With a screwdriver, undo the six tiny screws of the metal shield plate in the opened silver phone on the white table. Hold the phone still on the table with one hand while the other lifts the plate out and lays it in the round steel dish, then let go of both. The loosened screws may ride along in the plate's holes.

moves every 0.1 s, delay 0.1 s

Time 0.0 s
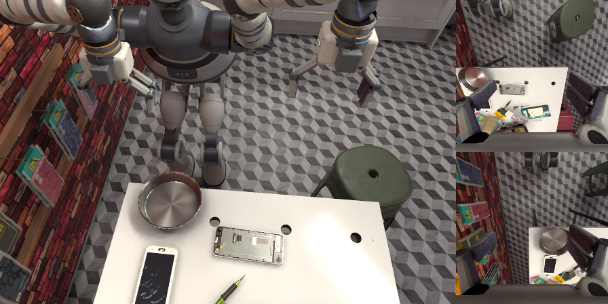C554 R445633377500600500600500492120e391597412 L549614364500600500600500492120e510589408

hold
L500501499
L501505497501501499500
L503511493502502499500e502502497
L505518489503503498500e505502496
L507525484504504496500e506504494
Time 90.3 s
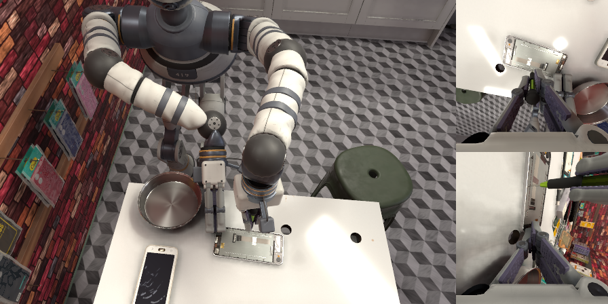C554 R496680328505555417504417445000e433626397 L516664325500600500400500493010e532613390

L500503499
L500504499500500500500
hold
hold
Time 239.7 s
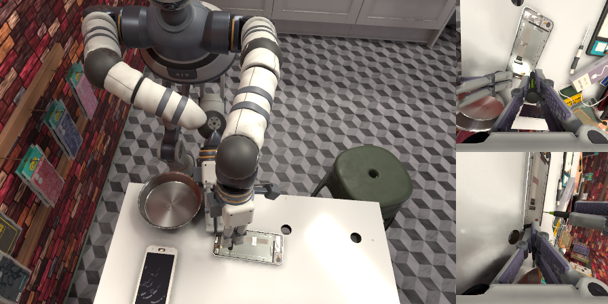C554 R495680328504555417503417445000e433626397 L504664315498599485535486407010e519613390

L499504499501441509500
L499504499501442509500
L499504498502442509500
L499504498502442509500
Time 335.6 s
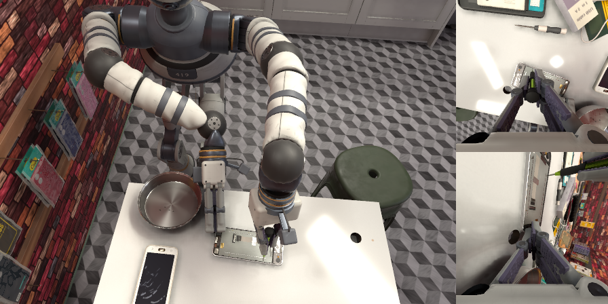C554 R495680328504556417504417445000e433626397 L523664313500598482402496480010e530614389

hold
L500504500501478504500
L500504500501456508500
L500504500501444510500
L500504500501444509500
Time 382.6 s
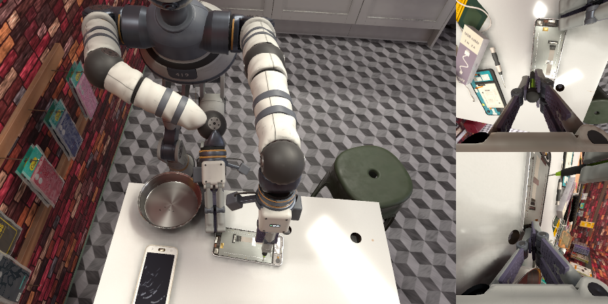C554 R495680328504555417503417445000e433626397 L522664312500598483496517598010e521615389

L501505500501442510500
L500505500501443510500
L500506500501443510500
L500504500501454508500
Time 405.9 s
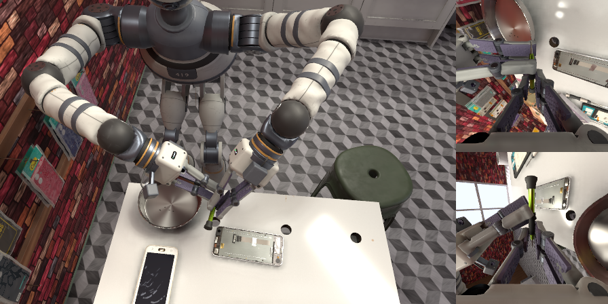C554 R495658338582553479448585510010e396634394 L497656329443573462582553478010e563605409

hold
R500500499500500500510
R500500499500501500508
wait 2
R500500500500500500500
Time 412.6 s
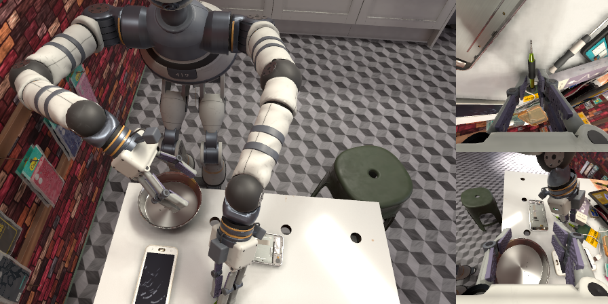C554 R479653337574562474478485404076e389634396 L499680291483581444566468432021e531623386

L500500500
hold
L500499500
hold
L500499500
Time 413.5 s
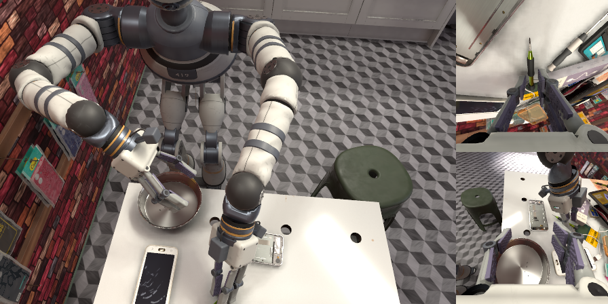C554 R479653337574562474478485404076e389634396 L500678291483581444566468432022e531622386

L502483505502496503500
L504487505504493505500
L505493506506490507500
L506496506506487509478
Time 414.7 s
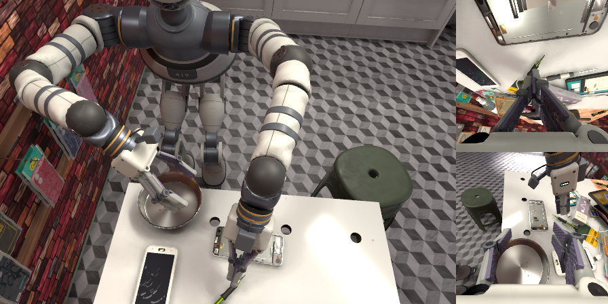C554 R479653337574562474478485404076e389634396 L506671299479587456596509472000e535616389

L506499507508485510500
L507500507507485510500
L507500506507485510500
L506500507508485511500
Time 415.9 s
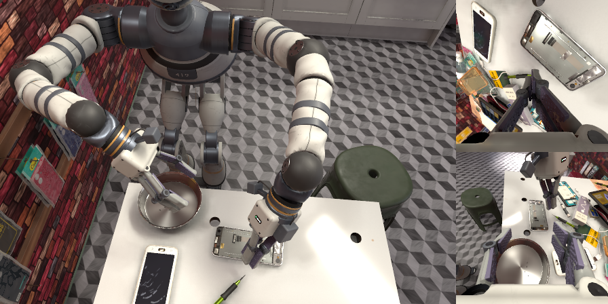C554 R479653337574562474478485404076e389634396 L514670307465587467577547542000e544614392

L506502503510486510500
L506502503510486509500
L505502504510487509500
L506501504511486509500
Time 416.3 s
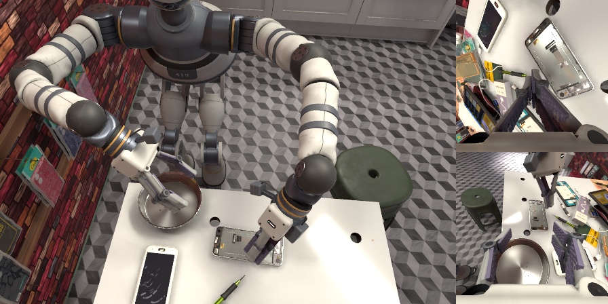C554 R479653337574562474478485404076e389634396 L516671308459587471560549563000e546617392

L506502503511486509500
L506502503511486509500
L506502503511486509500
L506502503510486509500
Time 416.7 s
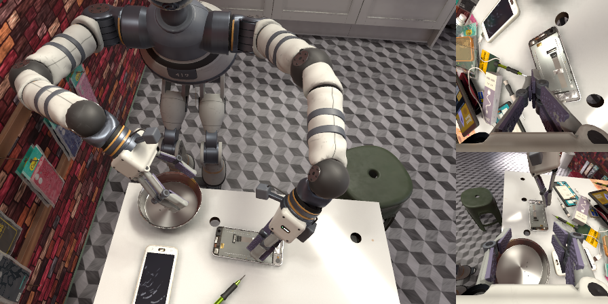C554 R479653337574562474478485404076e389634396 L519671310453585475539545580000e547620391

R503502498 L506502503510486510500
R508505495 L506501503510486510500
R515511489 L505501503511487509500
R521516483 L505502503511486509500
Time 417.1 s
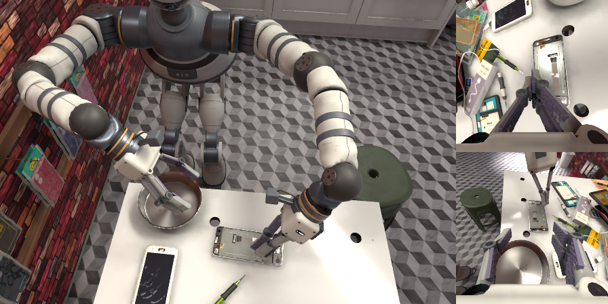C554 R481654335574562474479485404076e390635396 L521672311446581477516536592000e549622391

R526519480 L506502502511486509500
R528520479 L507502503510486509500
R528521479 L506502503510487510500
R527521480 L506502503510486510500
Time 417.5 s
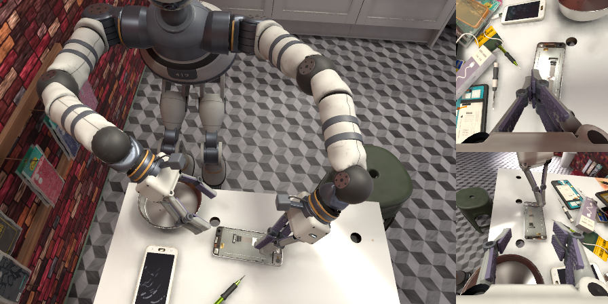C554 R491662327574563475479485403076e403638392 L524673312441577478493522597000e551624392

R523520484 L506502502511486509500
R517520489 L505501503510487509500
R513520492 L504504503508489507500
R511519494 L503506502506492505500
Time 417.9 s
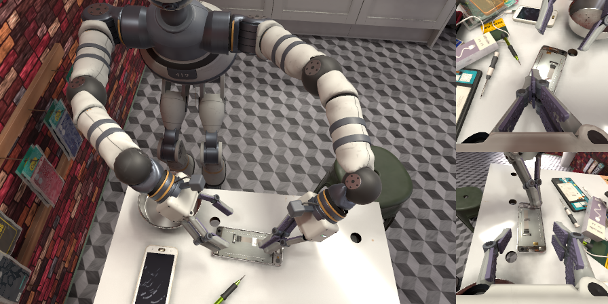C554 R500671322574562475479485403076e419642392 L526673313435572477472506596000e555626393

R508514496 L502507501504496503500
R505510498 L501506500
R503505499 L500503500
L500501500500500500500
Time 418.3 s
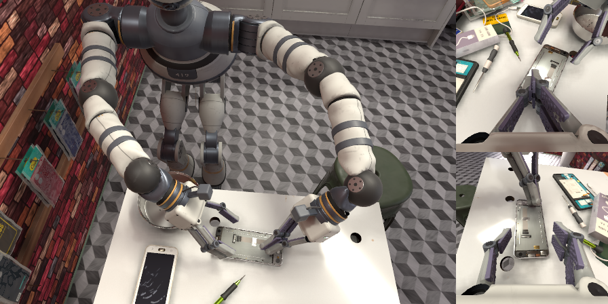C554 R503676320574562474479485403076e425645393 L526676313433571477467500594000e556627393

hold
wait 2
L500501500
L500503500
L500504500
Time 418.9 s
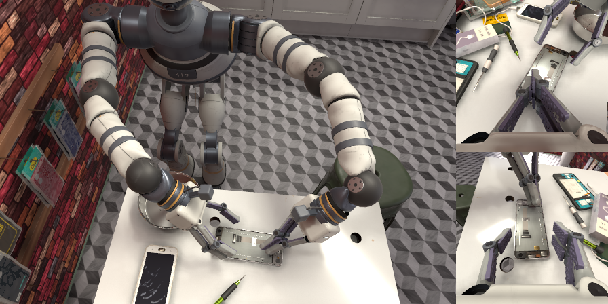C554 R503676320574562474478485404076e425645393 L527676313433571477467500594000e556627393

L500503500
L500502500
L500502500
hold
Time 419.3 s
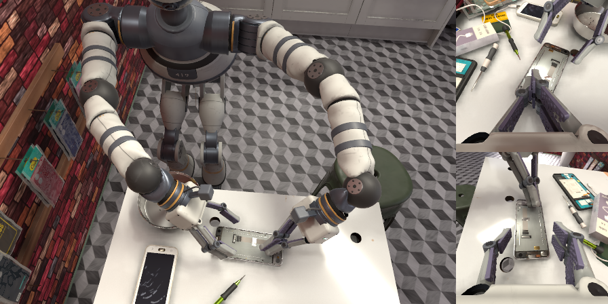C554 R503676320574562474478485404076e425645393 L526677313433571477467500594000e556628393

L500502500
hold
L500500500
hold
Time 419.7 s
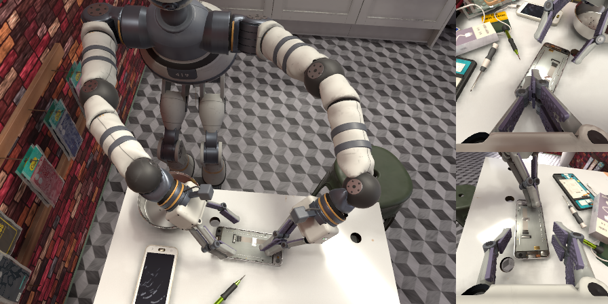C554 R503676320574562474478485404076e425645393 L526678313433571477467500594000e556628393

hold
hold
hold
hold
L501501500
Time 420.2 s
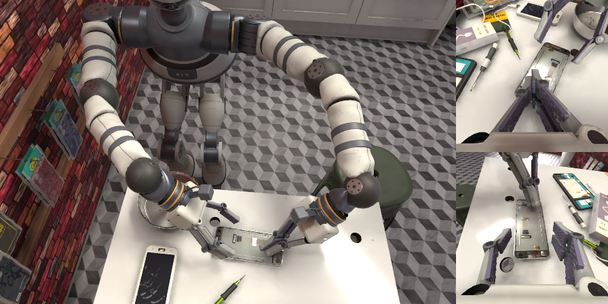C554 R503676320574562474478485404076e425645393 L526678313433571477467500594000e556628393

L501502500
hold
L501503500
hold
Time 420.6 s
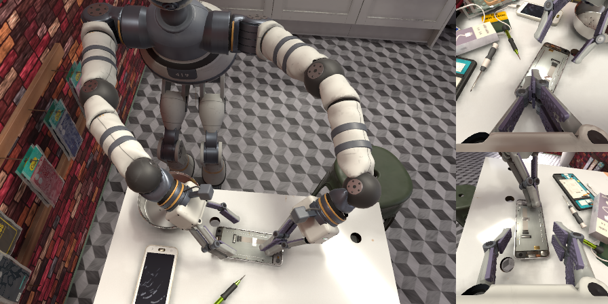C554 R503676320574562474478485404076e425645393 L527678313433571477467500594000e556628393

hold
hold
L502503500
hold
hold
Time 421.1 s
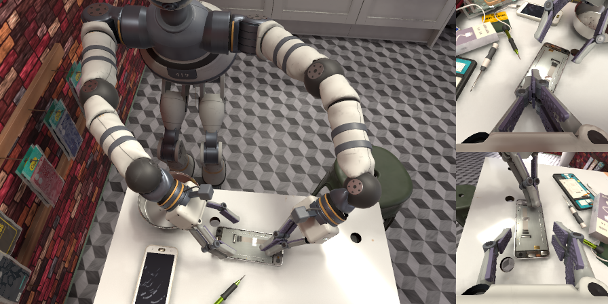C554 R503676320574562474478485404076e425645393 L527678313433570477467500594000e556628393

hold
L502503499
hold
hold
L501503500
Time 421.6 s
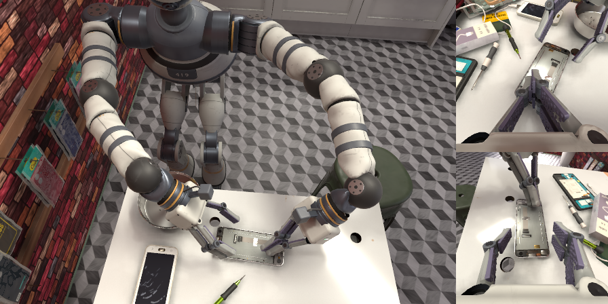C554 R503676320574562474478485404076e425645393 L527678313433570477467500594000e556628393

hold
hold
L501504500
L501505500
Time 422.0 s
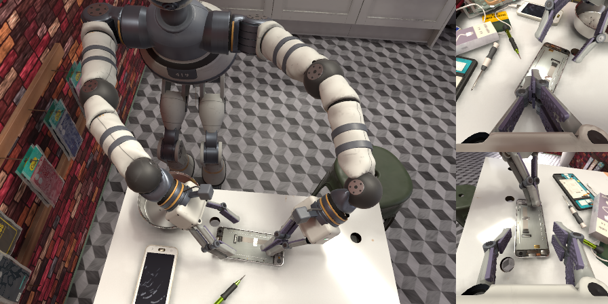C554 R503676320574562474478485404076e425645393 L527678313433570476467500594000e556628393

hold
L501506500
L502507500
L502508500
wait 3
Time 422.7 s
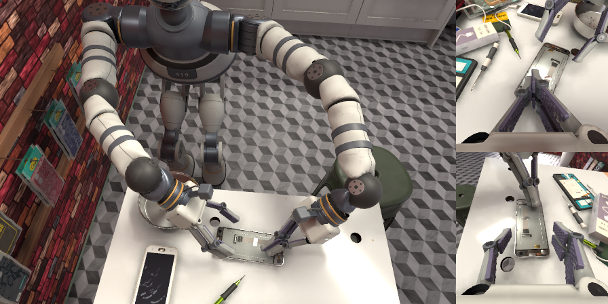C554 R503676321574562474478485404076e425645393 L527678313433570476467500594000e556629393

L503508500
hold
hold
hold
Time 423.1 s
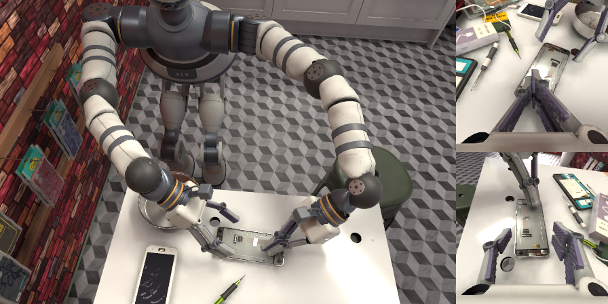C554 R503676321574562474478485404076e425645393 L527678313432570476467500594000e556629393

L502505500
L502502500
L502500500
L501498500
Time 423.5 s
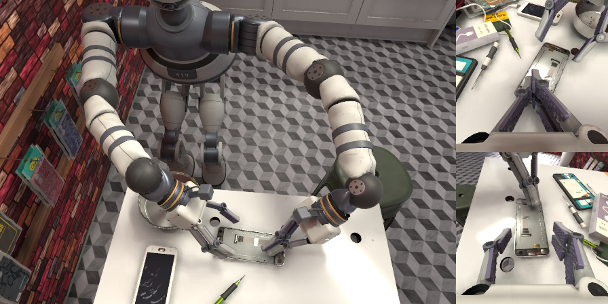C554 R503676320574562474478485404076e425645393 L527678313433570477467500594000e556628393

L501498499
hold
hold
hold
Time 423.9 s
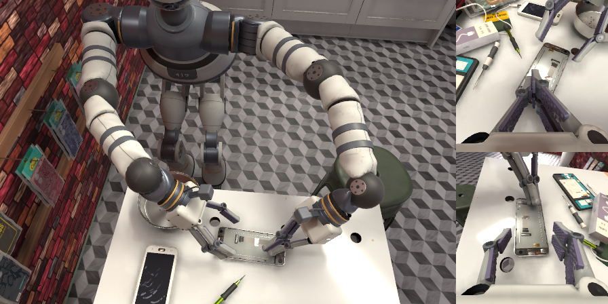C554 R503676320574562474478485404076e425645393 L528677313433571477467500594000e556628393

hold
L500501500
hold
L500502500
hold
L500502500
L501503500
L500500500
hold
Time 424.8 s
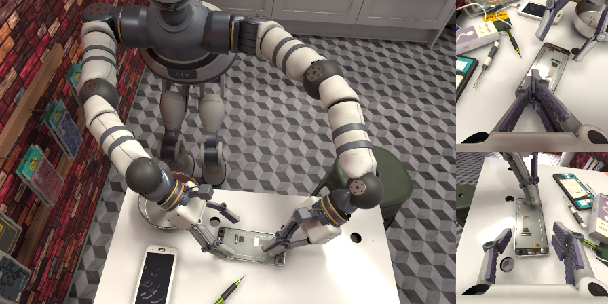C554 R503676320574562474478485404076e425645393 L528678313433571477467500594000e556629393

hold
hold
hold
hold
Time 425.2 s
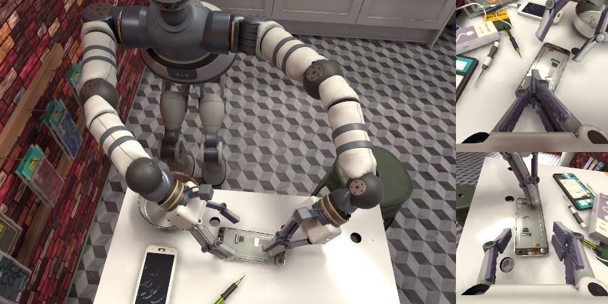C554 R503676320574562474478485404076e425645393 L528678313433571477467500594000e556628393

hold
L501499500
L501497500
L502497500
L503499500
hold
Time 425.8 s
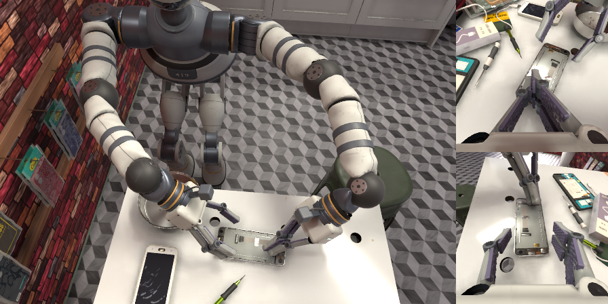C554 R503676320574562474478485404076e425645393 L528677313433571477467500594000e556628393

hold
hold
hold
L500501499
hold
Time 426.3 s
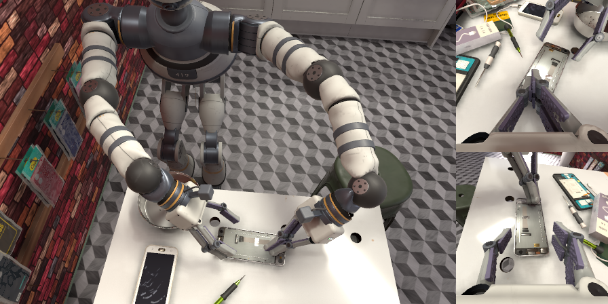C554 R503676320574562474478485404076e425645393 L529677313433571477467500594000e556629393

L500502500
hold
L500502500
L500502500
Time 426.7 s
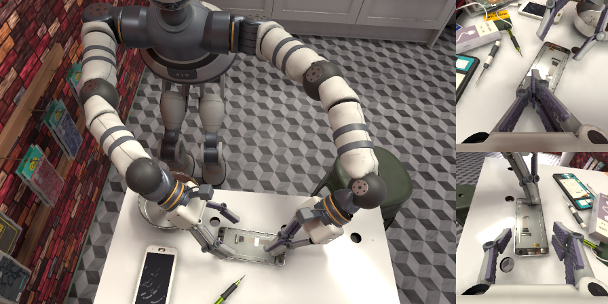C554 R503676320574562474478485404076e425645393 L529677313433571477467500594000e556629393

hold
L500502500
L500500500
hold
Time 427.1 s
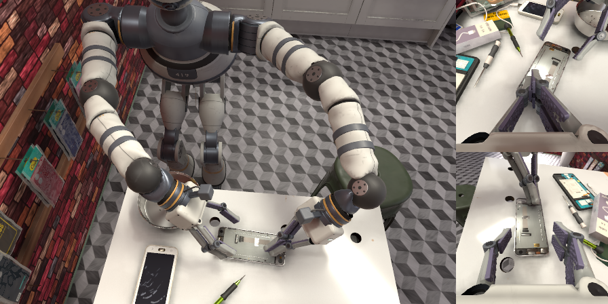C554 R503676320574562474478485404076e425645393 L529678313433571477467500594000e556629393

hold
hold
hold
hold
